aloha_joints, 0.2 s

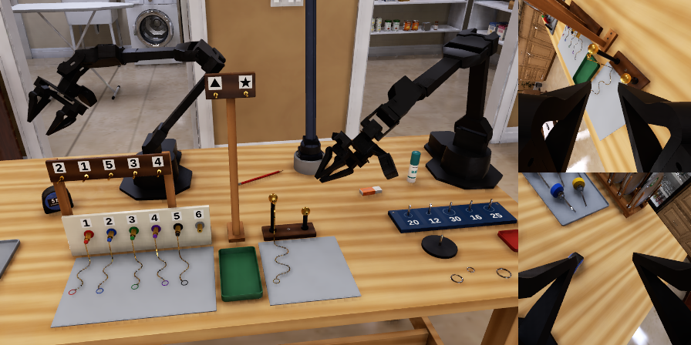R joints -92 -42 135 31 54 102, 135 -727 1046, 39 -56 -73, -50 -79 34, 66. L joints 56 16 94 34 28 72, 333 -27 979, 17 -72 -67, -58 47 -66, 31. Camera 1180 -214 1477, -87 4 -49, 5 100 -1
[0.975, 0.287, 1.636, 0.589, 0.489, 1.261, 0.48, -1.607, -0.738, 2.364, 0.539, 0.941, 1.780, 1.00]

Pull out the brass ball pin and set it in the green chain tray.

[0.985, 0.386, 1.510, 0.609, 0.529, 1.034, 0.48, -1.607, -0.738, 2.364, 0.539, 0.941, 1.780, 1.00]
